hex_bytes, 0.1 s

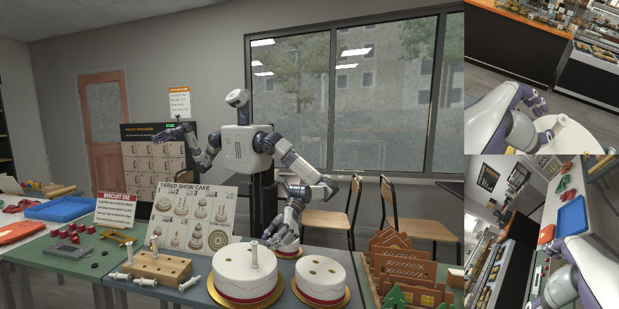R -471 115 1558, -21 12 -97, -93 28 23, 96, tips 15 -12 123, 21 106 124, 4 106 125, -13 107 122, -28 104 102. L 99 407 726, -78 61 -15, -19 0 98, 29, tips 15 -25 124, 24 -69 126, 6 -69 126, -10 -40 66, -21 -39 60. Base. Camera 588, -1 16 99, 100 4 0

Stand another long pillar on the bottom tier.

88A7D97F18008008000008008008008008008008008008008008008008008008008788007A6800800800B31800800800800800800800800800800800800800800800800800800
